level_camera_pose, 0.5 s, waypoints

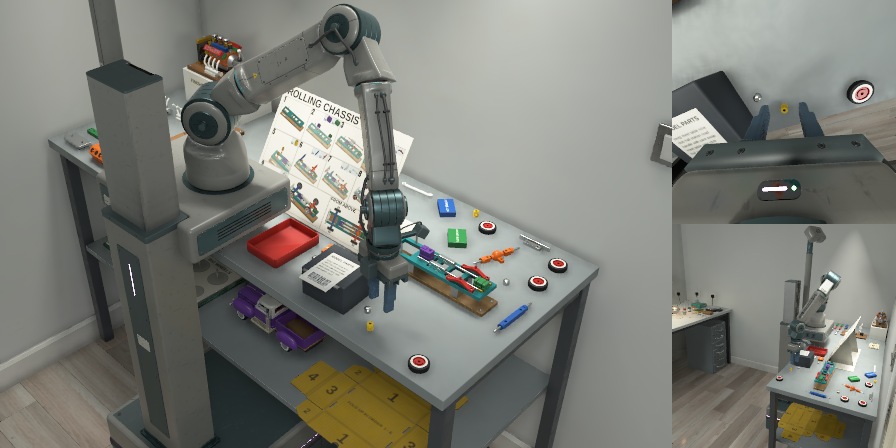R 94 1063 1268, 0 100 -1, 53 -1 -84, 42. Base. Camera 1134, 0 57 82, 100 0 0
R524766567500600499553499416042 B500500500

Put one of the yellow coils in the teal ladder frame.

R518769564500600499551499414042
